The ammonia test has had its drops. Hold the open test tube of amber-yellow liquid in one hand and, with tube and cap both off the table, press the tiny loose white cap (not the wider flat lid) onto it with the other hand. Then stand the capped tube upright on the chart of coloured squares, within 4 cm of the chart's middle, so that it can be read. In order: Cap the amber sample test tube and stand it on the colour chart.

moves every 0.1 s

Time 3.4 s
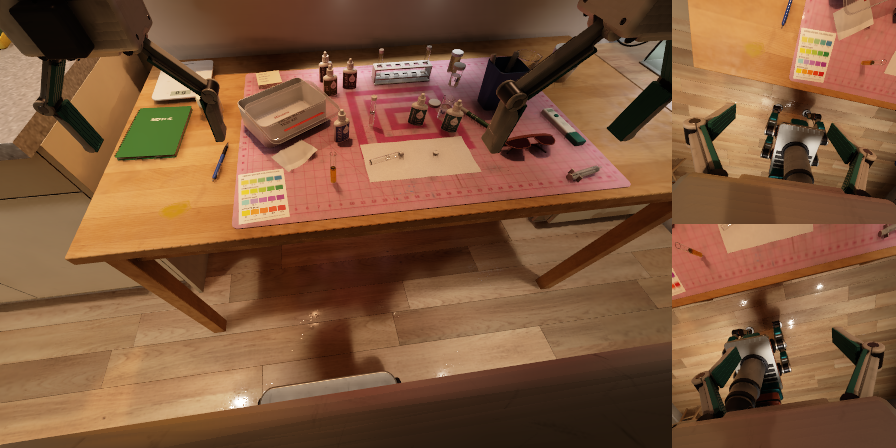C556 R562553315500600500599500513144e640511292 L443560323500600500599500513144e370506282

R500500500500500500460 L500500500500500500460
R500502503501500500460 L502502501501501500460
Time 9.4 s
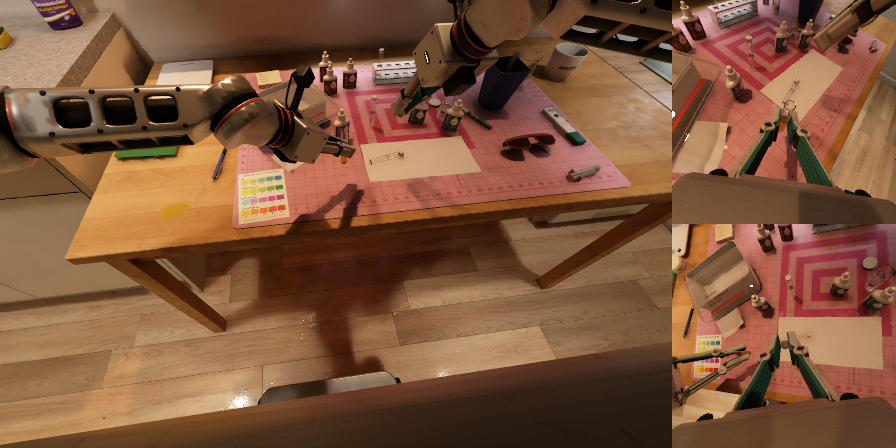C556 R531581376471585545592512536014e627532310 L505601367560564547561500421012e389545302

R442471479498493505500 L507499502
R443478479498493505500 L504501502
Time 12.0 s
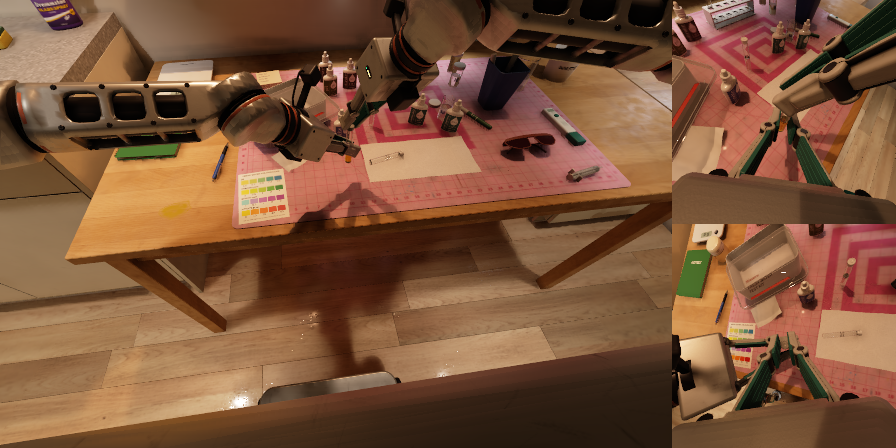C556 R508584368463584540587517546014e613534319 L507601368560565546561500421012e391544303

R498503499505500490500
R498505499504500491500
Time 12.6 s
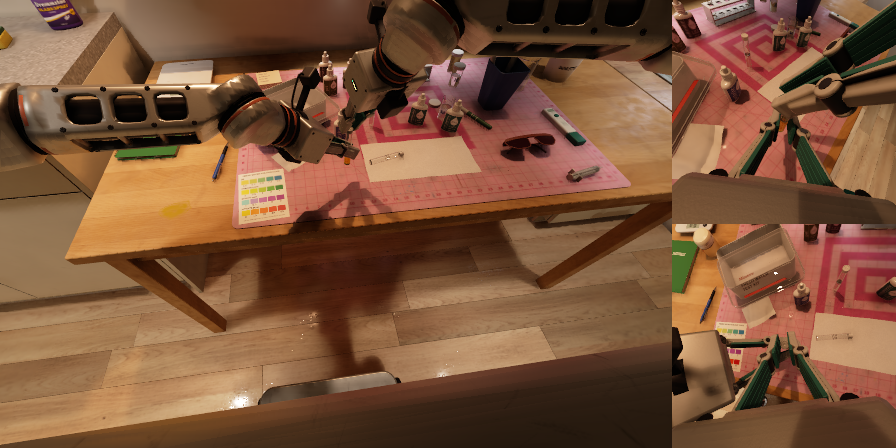C556 R507586368473585546589504546014e608530321 L506602368560565546561500421012e391545303

R499510499499500495500
R499509499500500496500
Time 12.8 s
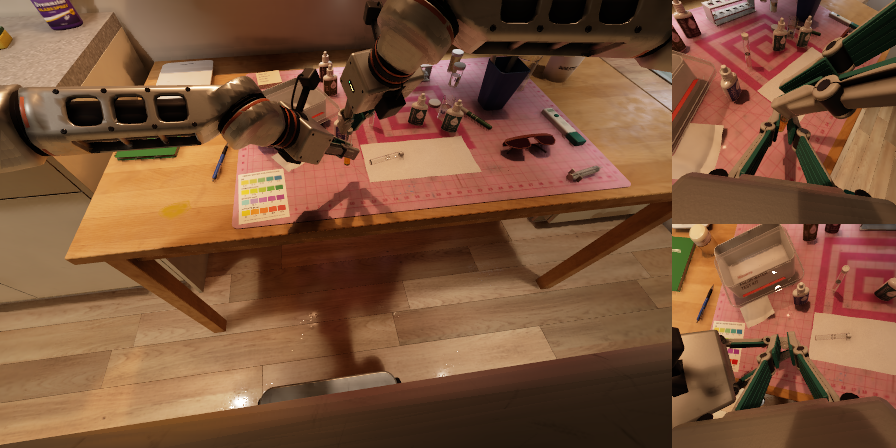C556 R507586368475585546589501546014e606529322 L506603368560565546561499421012e391545303

R500509498501500497500
R501509498502500500500
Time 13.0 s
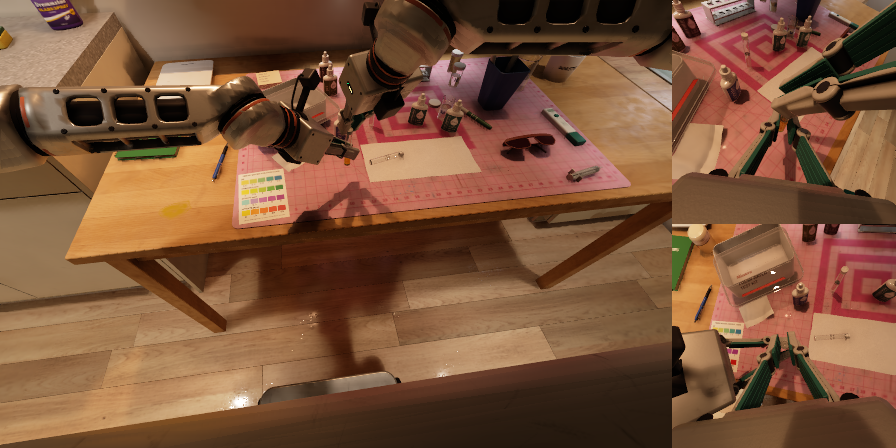C556 R507586368476585547589500546014e605528322 L506603368560565546561500421012e391545303

R501508498502500502500
R500509499500500502500
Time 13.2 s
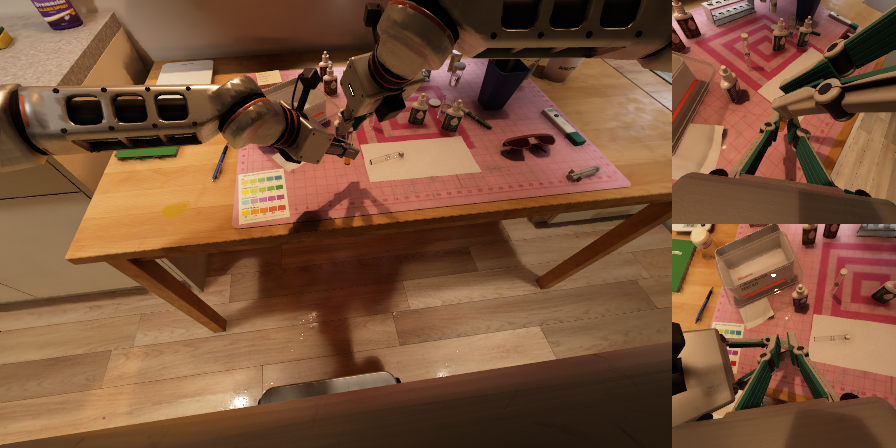C556 R507586368475583549589500546014e606528322 L506602368560565546561500421012e391545303

R500509499497500500500
hold
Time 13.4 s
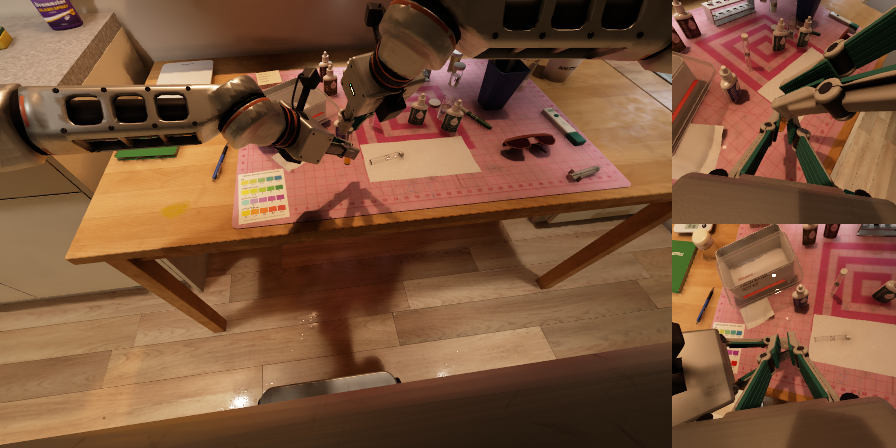C556 R507586368474584548589501546014e607529322 L506602368560565546561500421012e391545303

hold
hold
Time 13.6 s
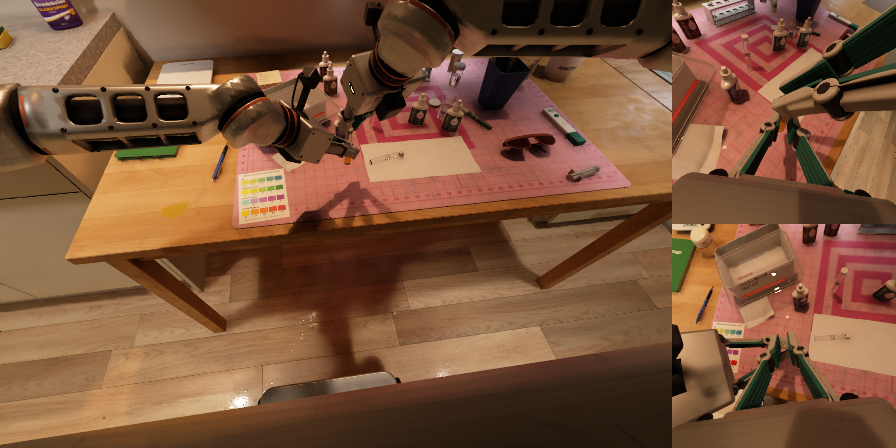C556 R507586368475584547589501546014e606529322 L506602368560565546561500421012e391545303

hold
R499504499
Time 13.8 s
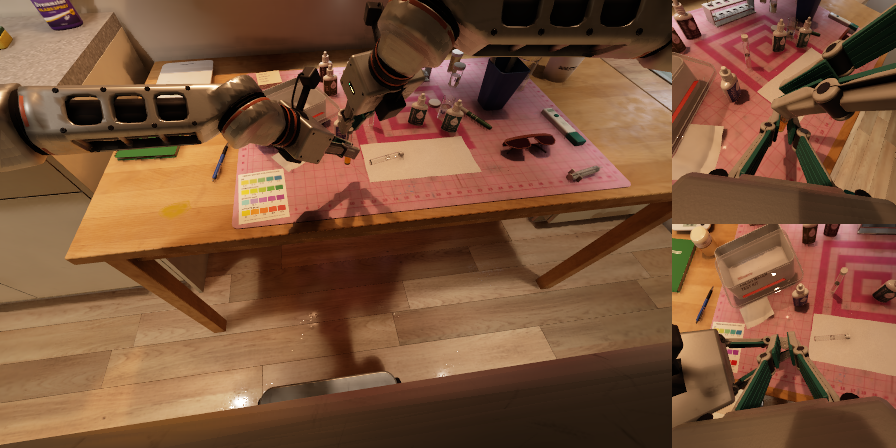C556 R507586368475584547589501546014e606528322 L506602368560565546561500421012e391545303

R500499499
R500494499
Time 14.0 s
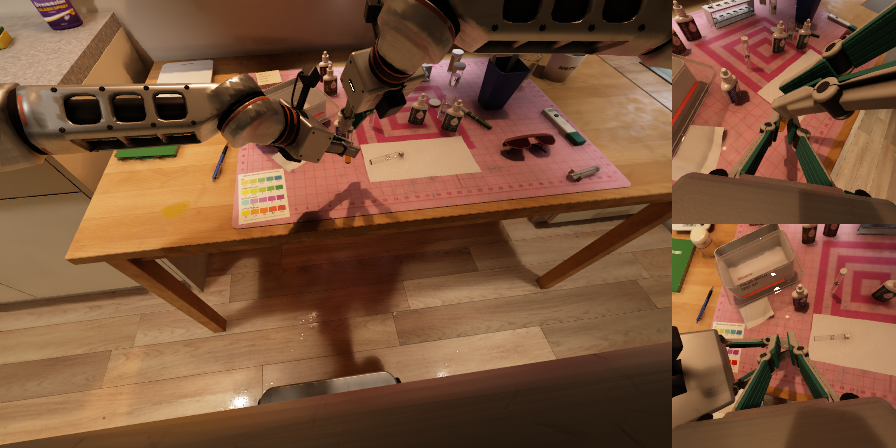C556 R507585368475585547589501546014e606528322 L507601368561564547561500421012e391545303

R500491499
hold
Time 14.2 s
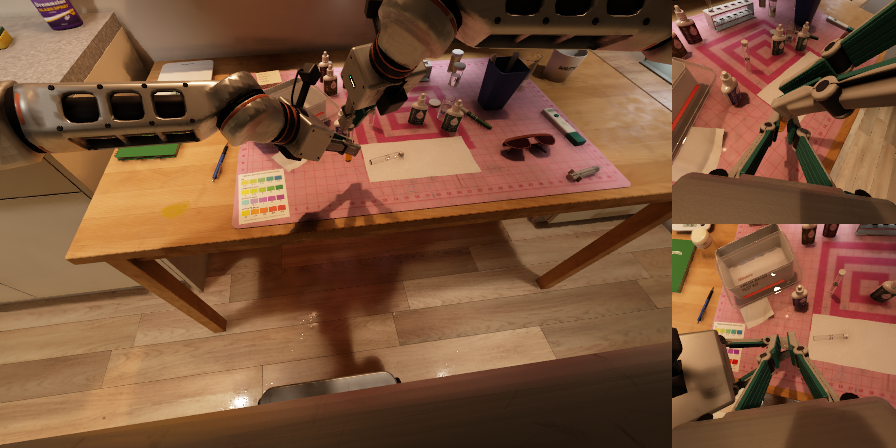C556 R507584368475585547589501546014e606527322 L507600368561564547561500420012e391544303

R499496499
hold
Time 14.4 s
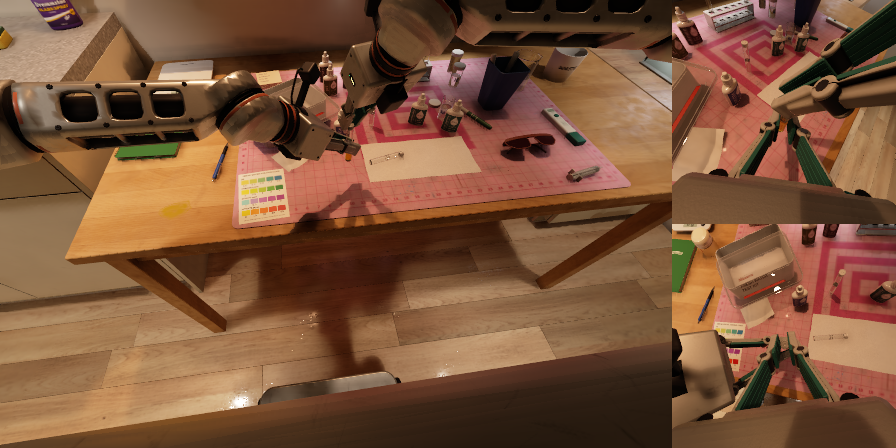C556 R507583368475585546589501546014e606527322 L507600368561564547561500420012e391544303

hold
R499501500
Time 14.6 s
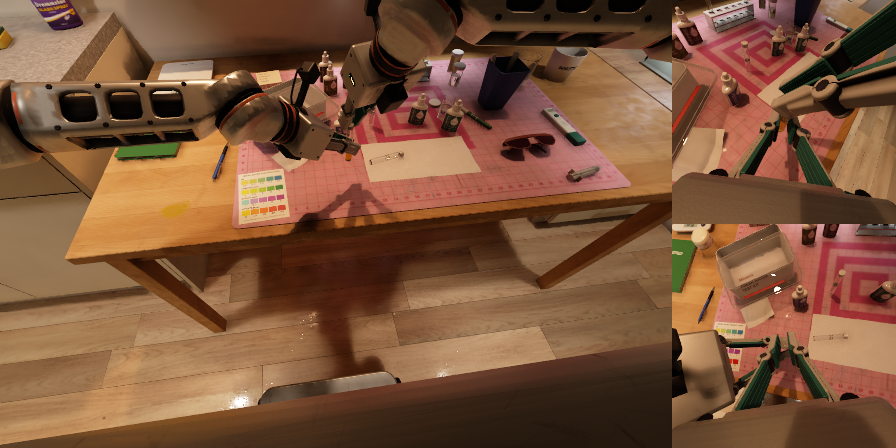C556 R507583368475585547589501546014e606527322 L507599368561564547561500420012e391544303

R499504500499500500510
hold
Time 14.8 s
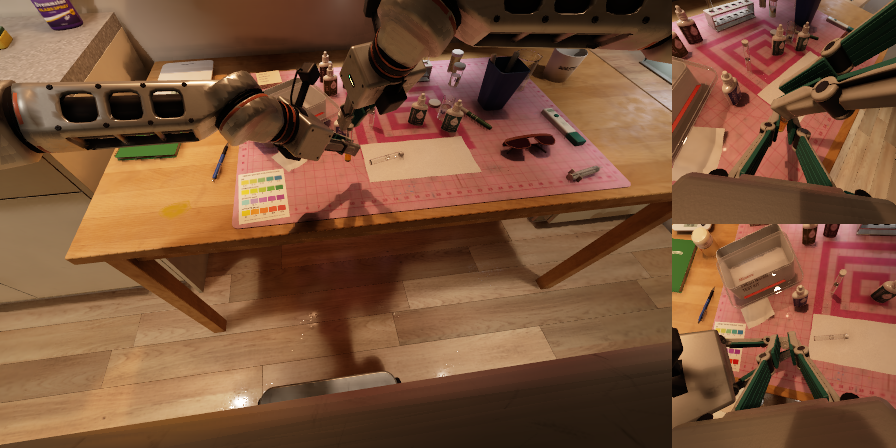C556 R507584368475585546589501546023e606527322 L507600368561564547561500420012e391544303

R500503500
R501501500500500500500
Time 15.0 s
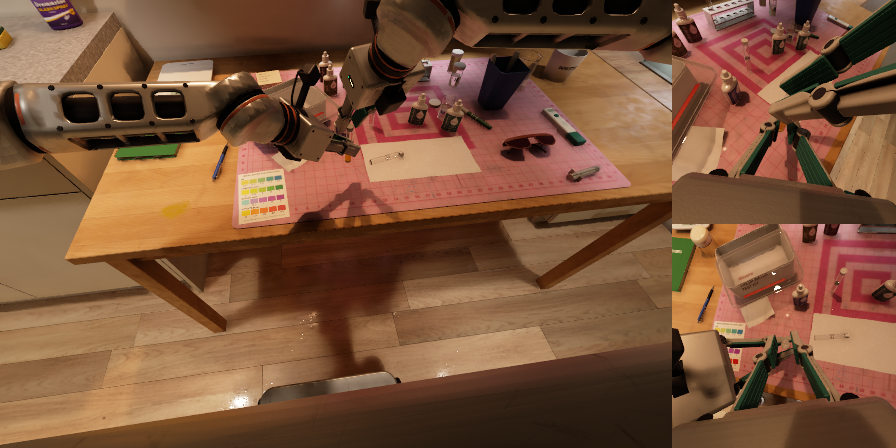C556 R507584368475585546589501546024e606527322 L507601368561564547561500421012e391544303

R501500499
R502494497
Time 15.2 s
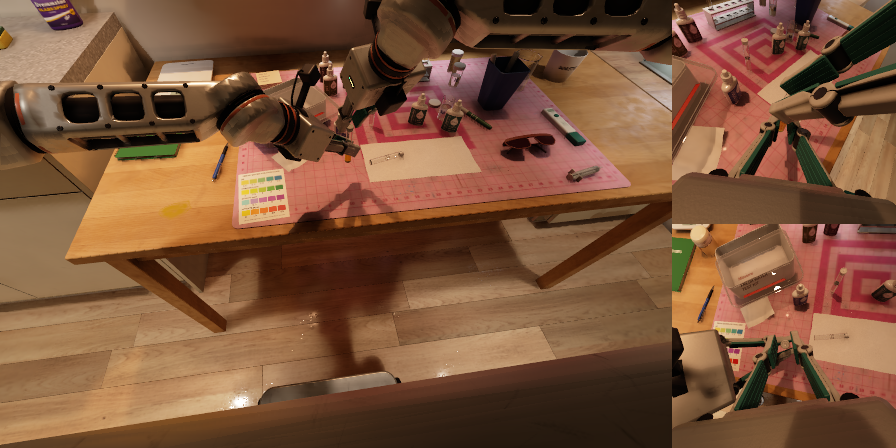C556 R507584368475585546589501546024e606527322 L507601368561564547561500421012e391544303

R505485494500500500540
R514472490500500500540
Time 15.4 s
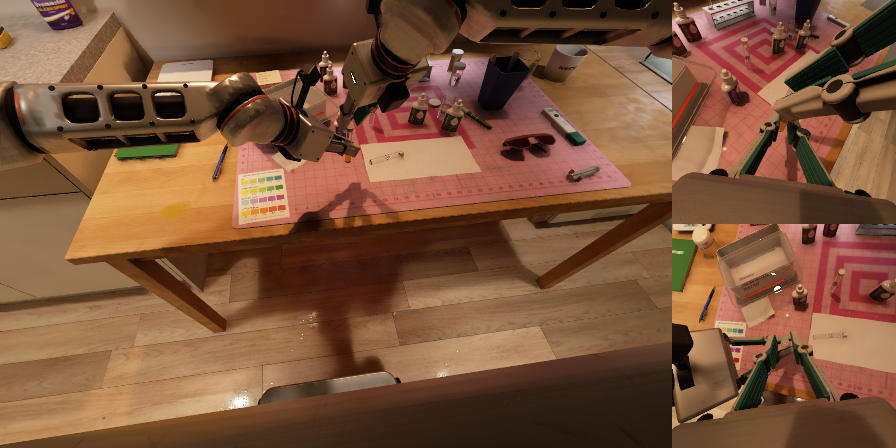C556 R508581367475585546589501546030e607526321 L507601368561564547561500421012e391544303

R525465488500500500540 L499500499
R540466491500500500530 L493501498500499500500
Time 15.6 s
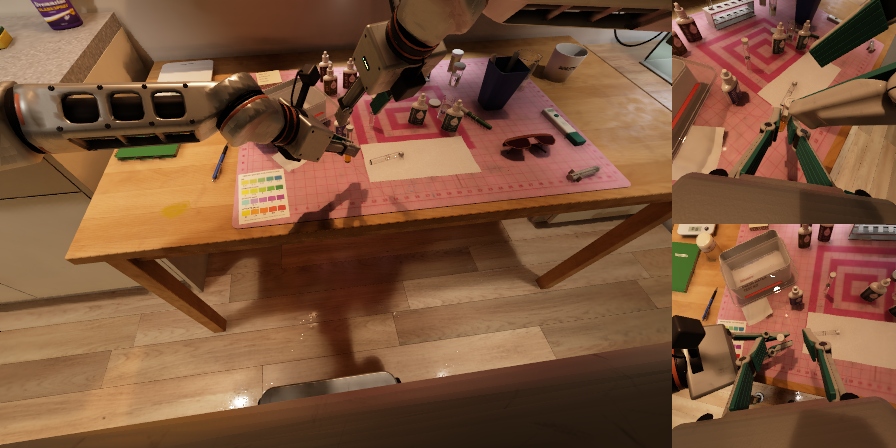C556 R512575365475585546589501546069e610523319 L506601368561564547561500421012e391544303

R548474496 L484503496
R544484500 L468504493500497500500
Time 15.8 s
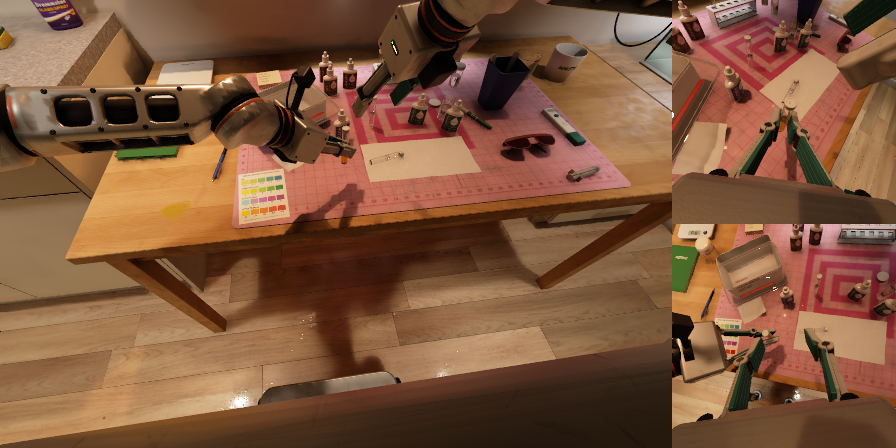C556 R521571364475585546589501546070e617521315 L503601367560564547562500421012e389544302

R532490501 L454504490500496500500
R517495500 L443503487500495500500
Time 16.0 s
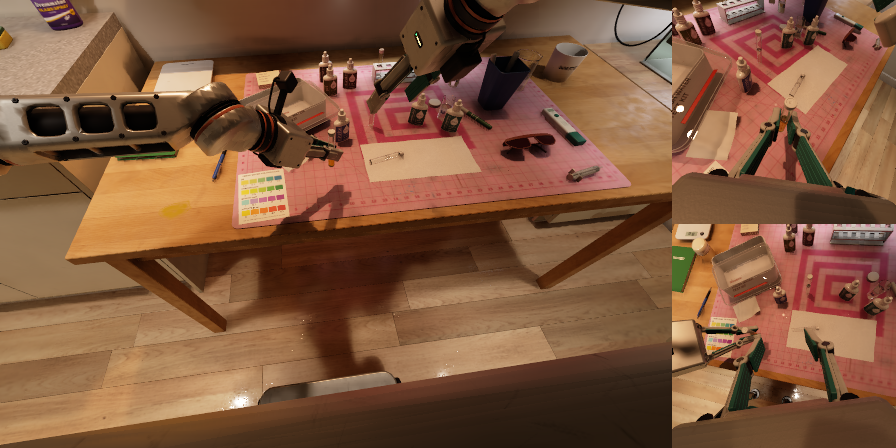C556 R526569364475585546589501546070e623521311 L495602365559564549564500423012e383545299

L439502486500494500500
L438502485500494500500
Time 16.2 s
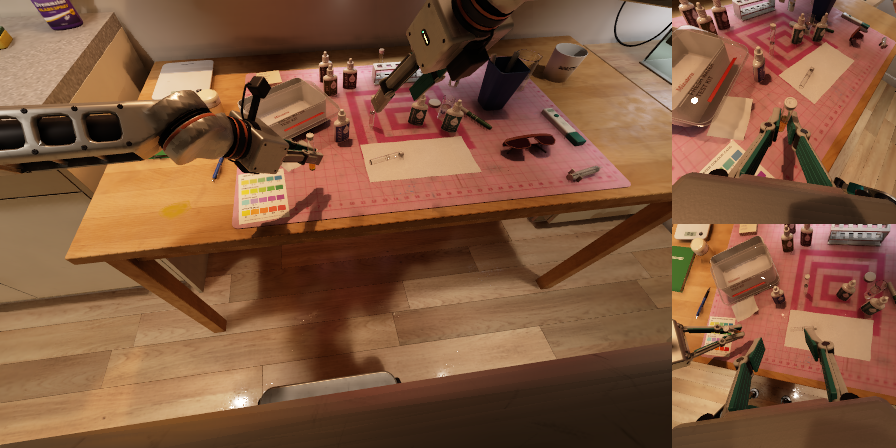C556 R527569364475585546589501546070e624521310 L484602362557564551566501425012e374545293

L439503485499494500500
R500500500 L439507486499495500500
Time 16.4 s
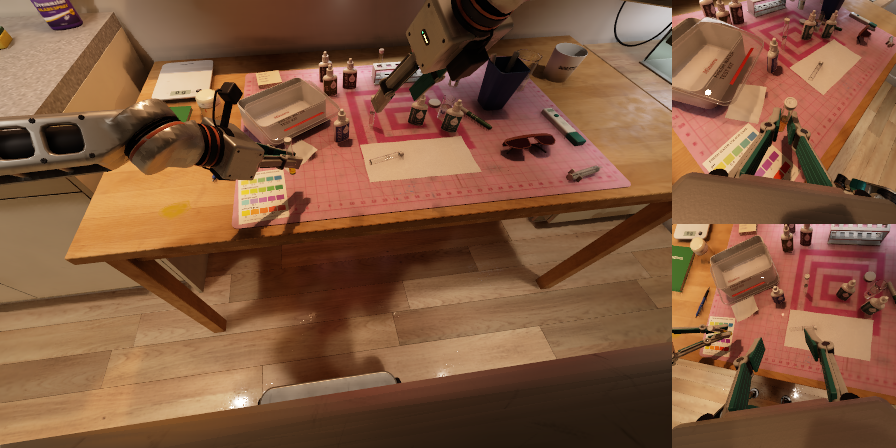C556 R527569364475585546589501546070e624521310 L473603360555564553569500428012e366545287

L442512486499495500500
L455522489500495500500
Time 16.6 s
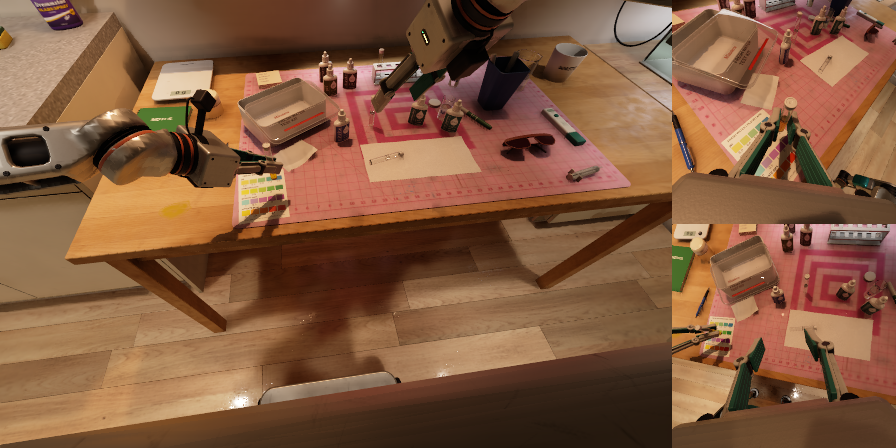C556 R527569364475585546589501546070e624521310 L463605358554564555571500430012e360545280

L470530493500496500500
L486529497
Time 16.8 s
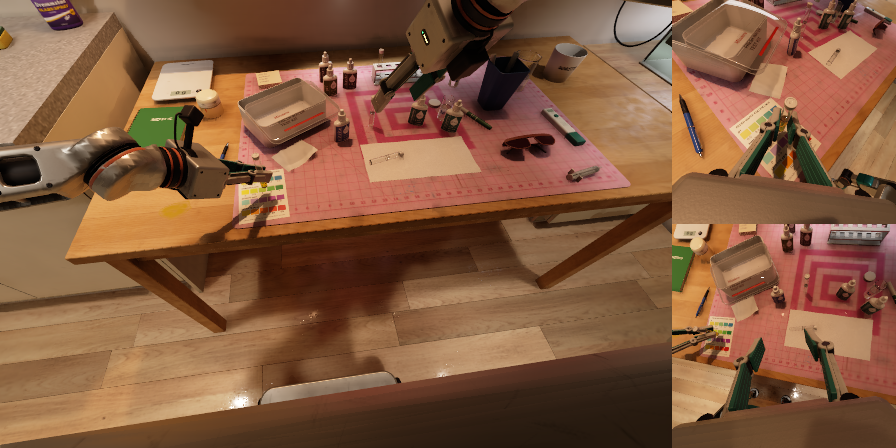C556 R528569364475585546589501546070e624521310 L459610356553564556573500432012e356548275

L494522500
L499512500500499500500
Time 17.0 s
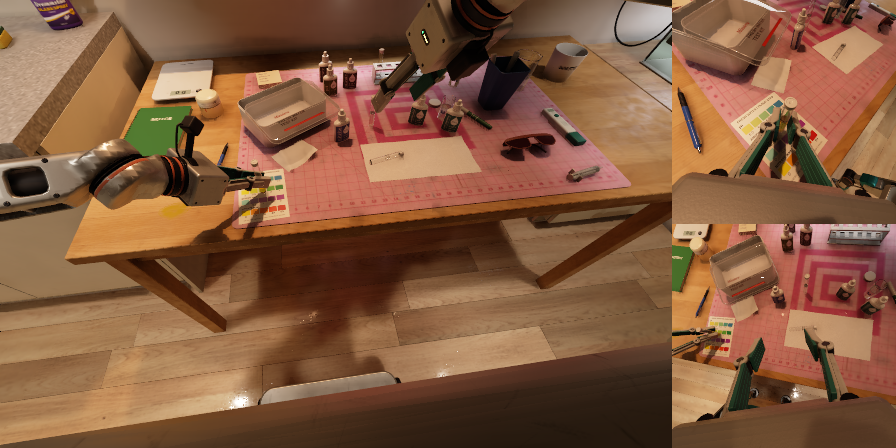C556 R527569364475585546589501546070e624521310 L458614356553564556573500432012e356550274

hold
L500502500
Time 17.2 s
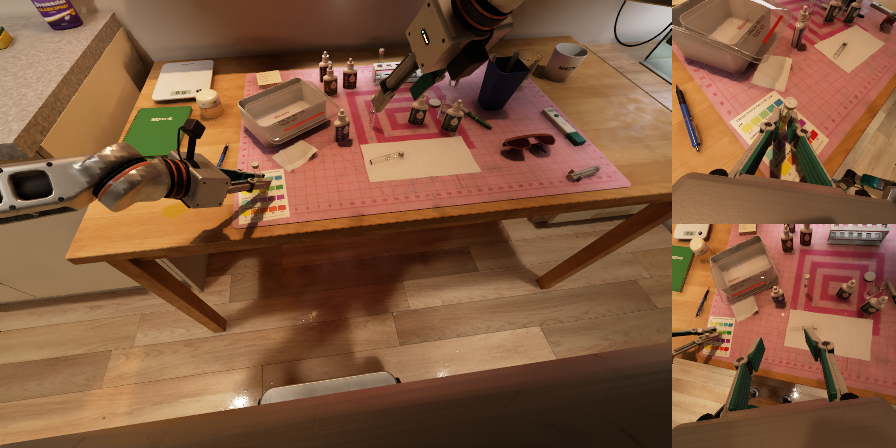C556 R527569364475585546589501546070e624521310 L458615356552564557574500432012e356551274

hold
hold
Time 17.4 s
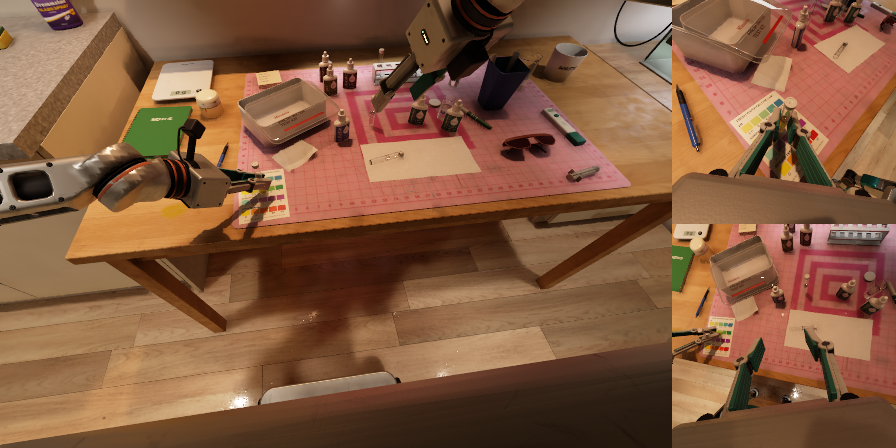C556 R527569364475585546589501546070e624521310 L458615356552564557574500432012e356552274

L500501500
hold
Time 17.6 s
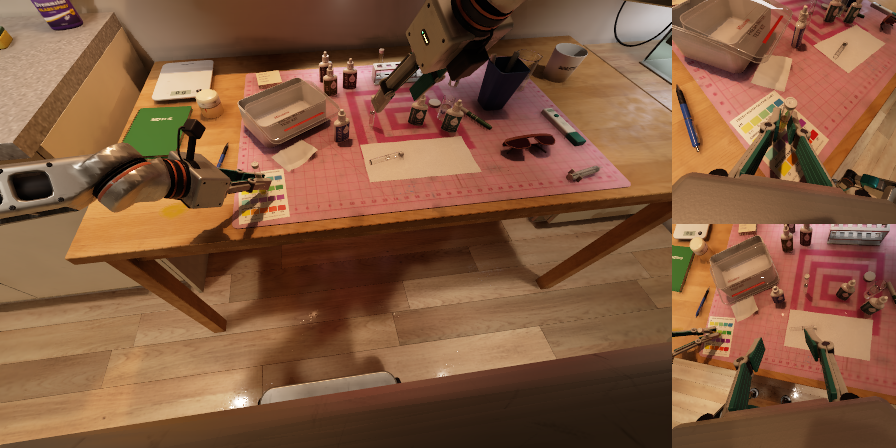C556 R527569364475585546589501546070e624521310 L458615356552564557574500432012e356552274

L500502500
hold
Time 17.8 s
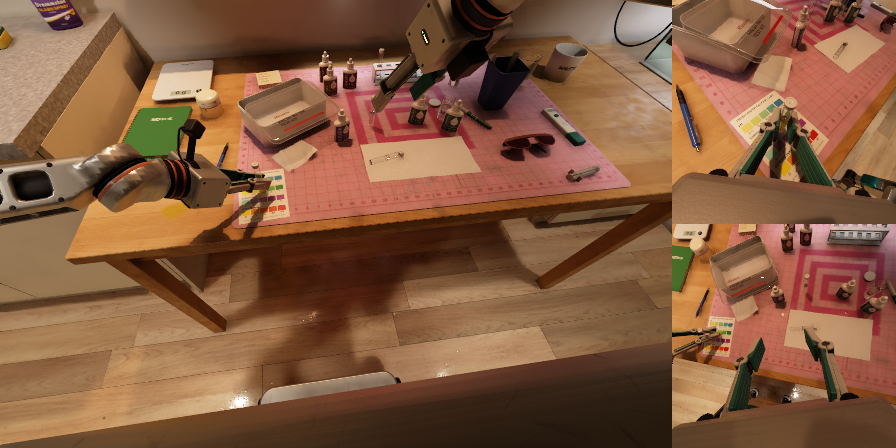C556 R528569364475585546589501546070e624521310 L458615356552564557574500432012e356552274

hold
L500502500500500500536
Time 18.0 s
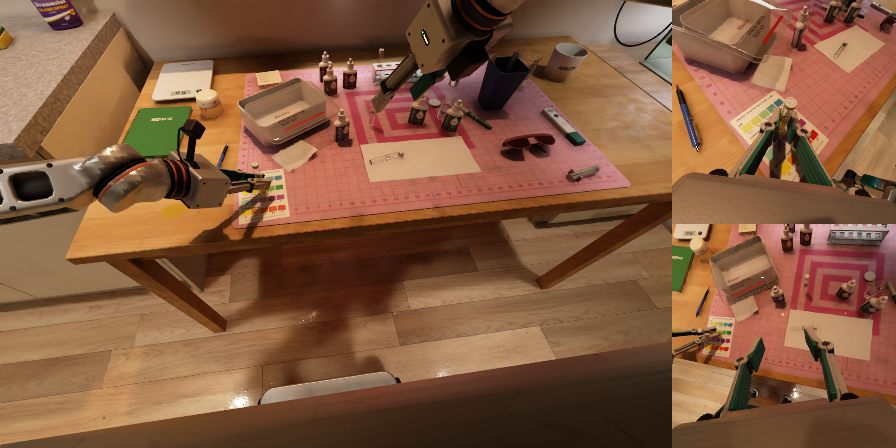C556 R528569364475585546589501546070e624521310 L458615356552564557574500432012e356552274

hold
hold
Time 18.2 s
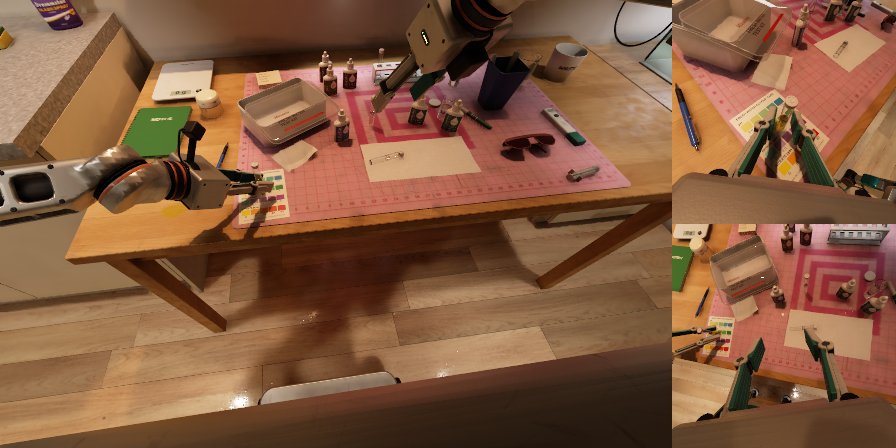C556 R528569364475585546589501546070e624521310 L458615356552564556574500432038e356552274

L501499501
hold
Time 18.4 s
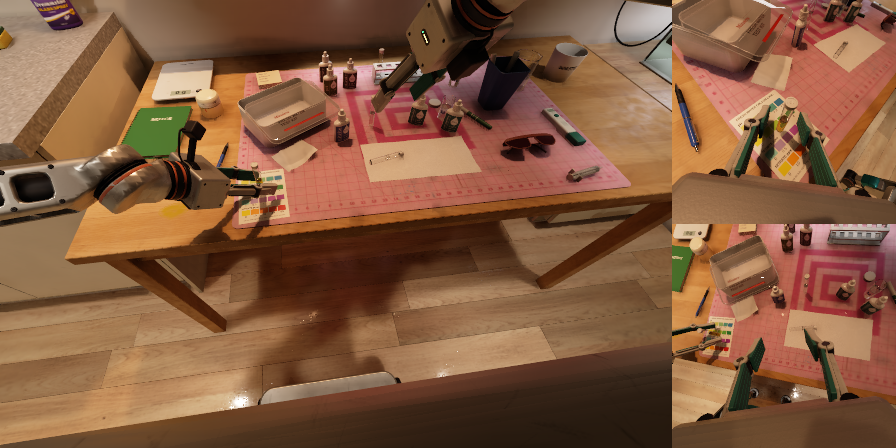C556 R528569364475585546589501546070e624521310 L458615356552564557574500432048e356552274

hold
L498498499
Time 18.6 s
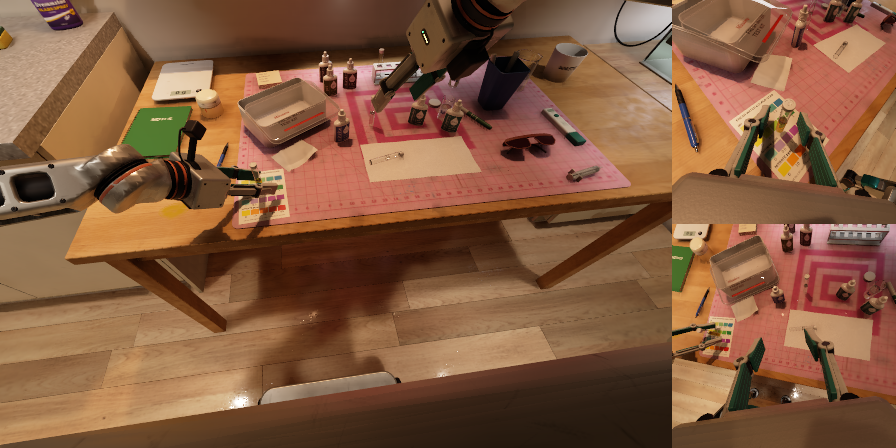C556 R528569364475585546589501546070e624521310 L458615356552564557574500432048e356552274

L495494495
L489487489
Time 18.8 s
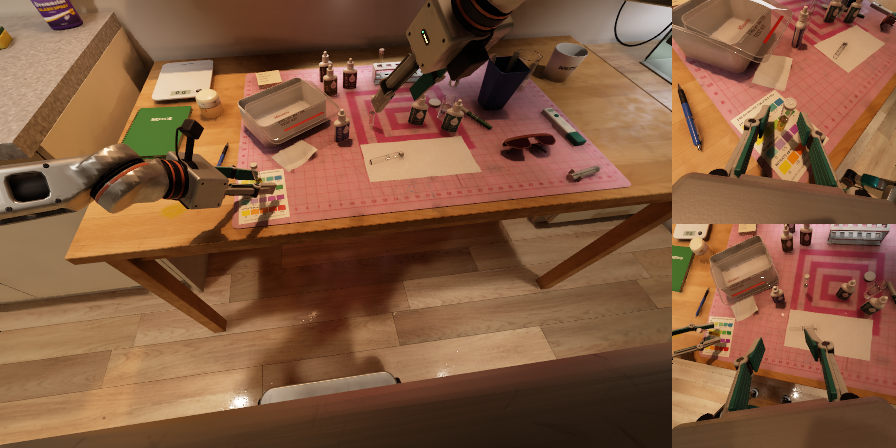C556 R527569364475585546589501546070e624521310 L457614355552564557574500432048e355551273

L484479481
L479471477500500500521
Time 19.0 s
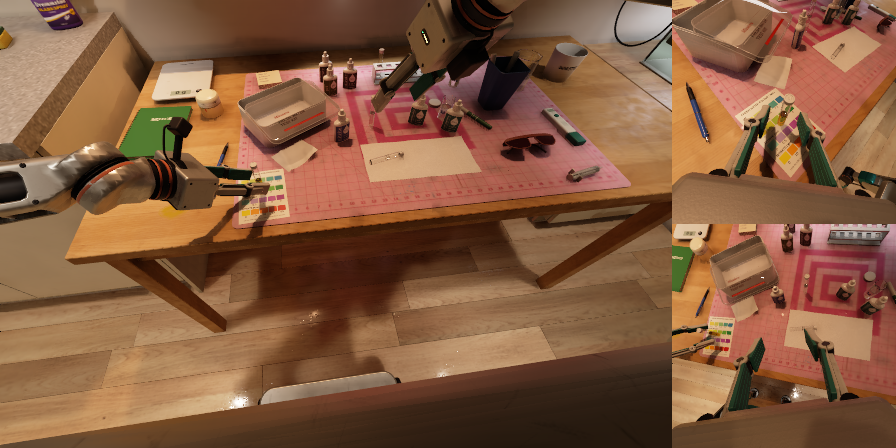C556 R528569364475585546589501546070e624521310 L454610352552564557574500432048e353549270

L479463476
L480459478
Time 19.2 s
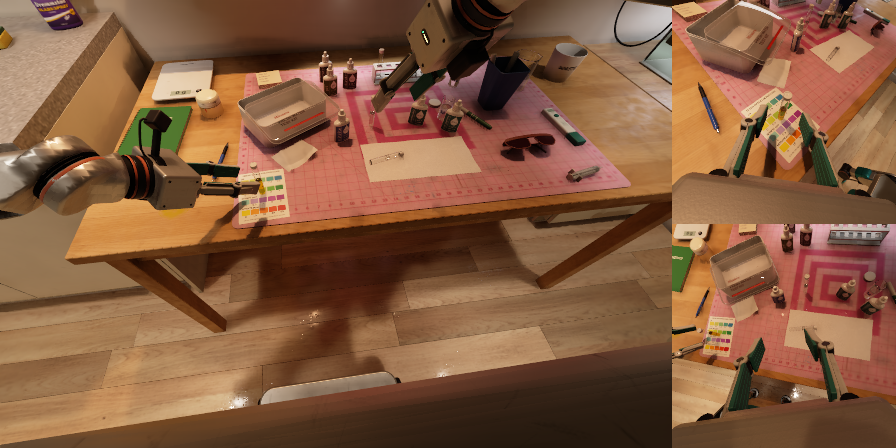C556 R528569364475585546589501546070e624521310 L450604348552564557574500433066e349546265

L483456481
L486460485
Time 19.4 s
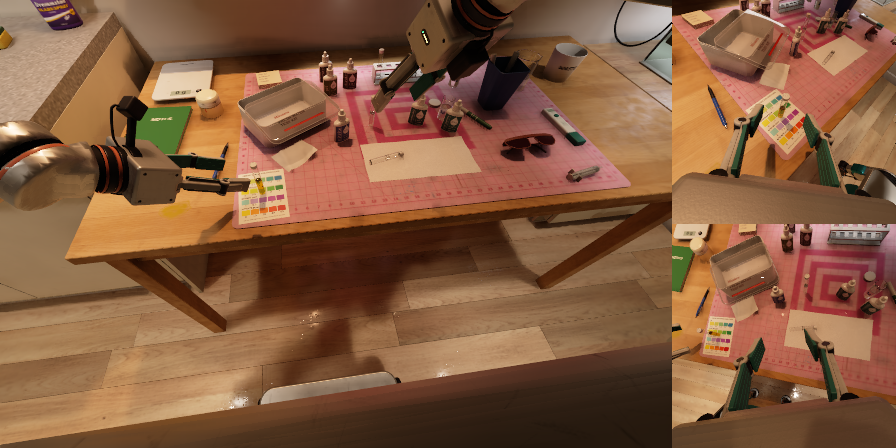C556 R527569364475585546589501546070e624521310 L447596345552564557574500433069e346542259

L490469489
L494481493
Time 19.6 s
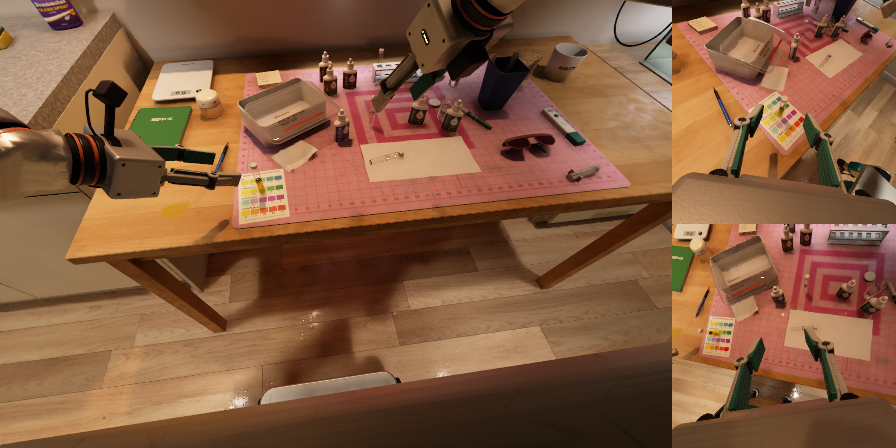C556 R527569364475585546589501546070e624521310 L445591343552564557574500432069e344539256

hold
L500497499
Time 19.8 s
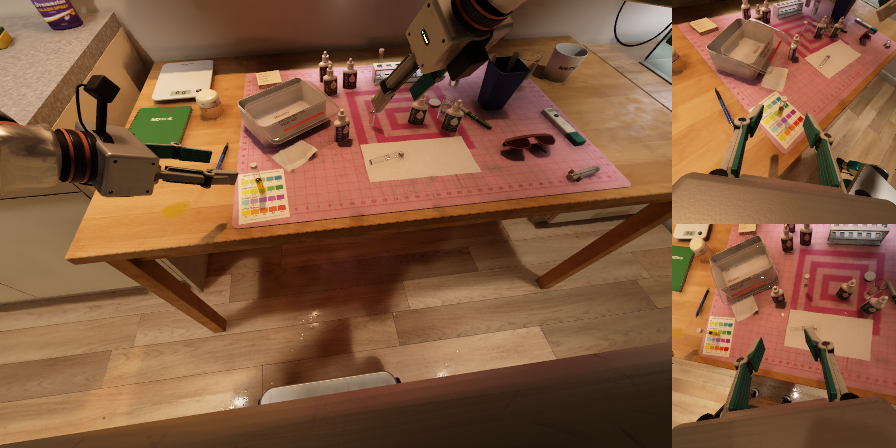C556 R527569364475585546589501546070e624521310 L445589342552564557574500432069e344538254

hold
hold
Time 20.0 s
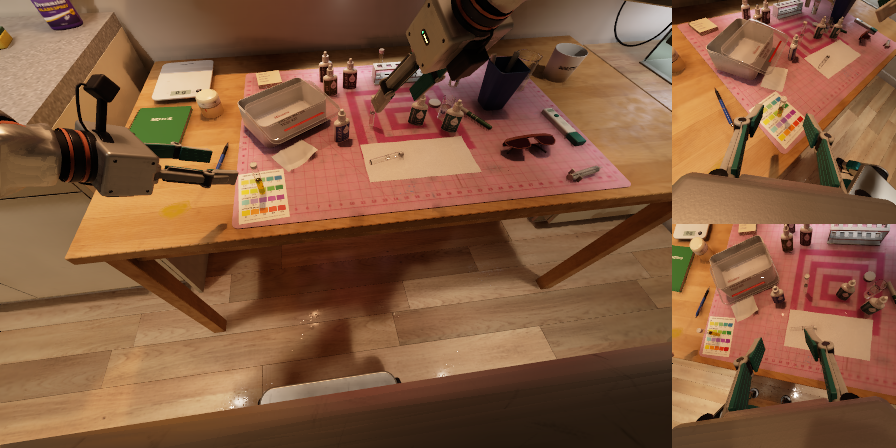C556 R527569364475585546589501546070e624521310 L445589342552564557574500432069e344538255

hold
L500499500
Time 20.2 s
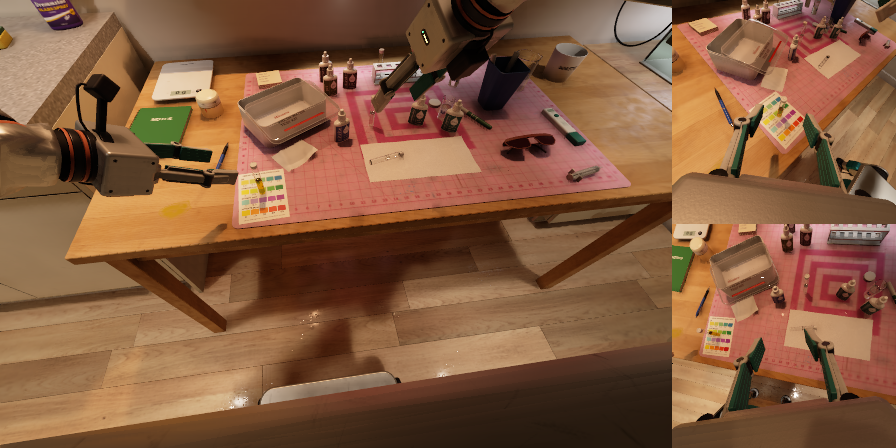C556 R527569364475585546589501546070e624521310 L445589342552564557574500432069e344538255

hold
L500499501
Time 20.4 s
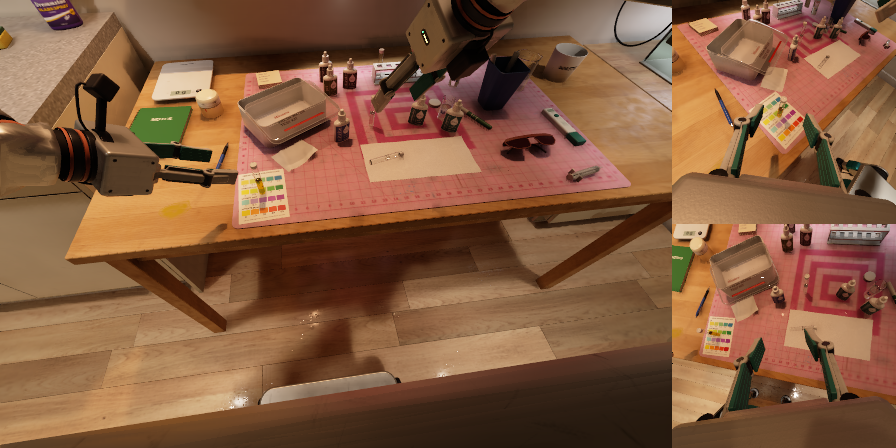C556 R527569364475585546589501546070e624521310 L445589342552564557574500432069e344538255

hold
hold
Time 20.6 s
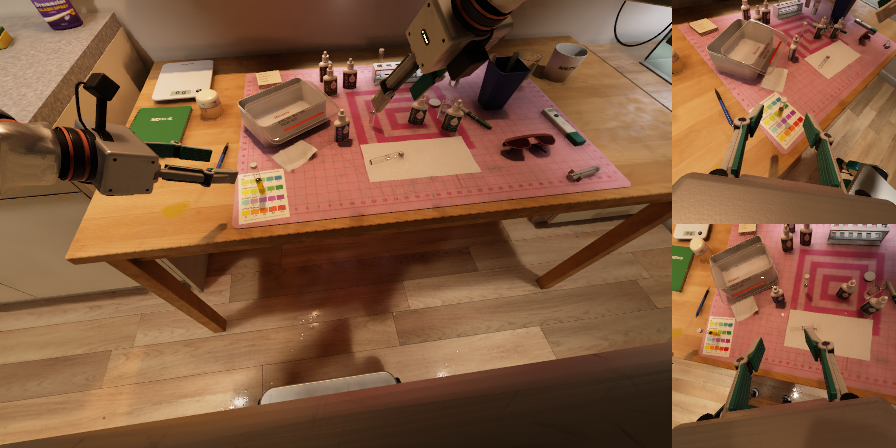C556 R527569364475585546589501546070e624521310 L445589342552564557574500432069e344538255

hold
hold
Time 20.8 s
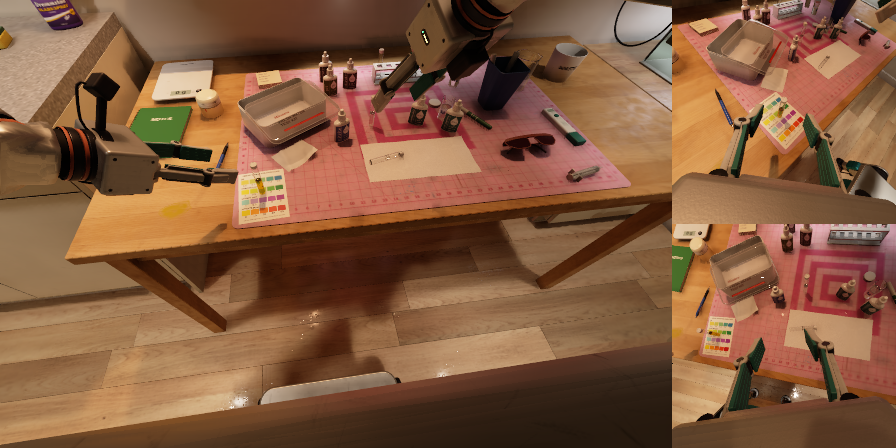C556 R527569364475585546589501546070e624521310 L445589342552564557574500432069e344538255

hold
hold
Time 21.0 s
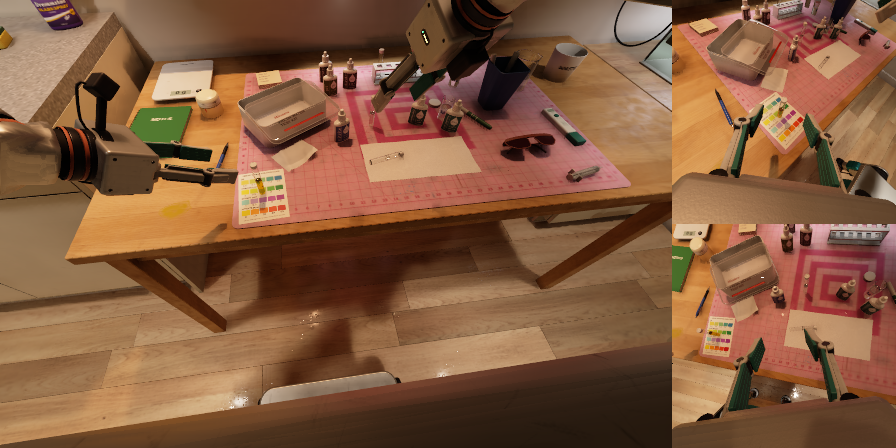C556 R527569364475585546589501546070e624521310 L445589342552564557574500432069e344538255

hold
hold
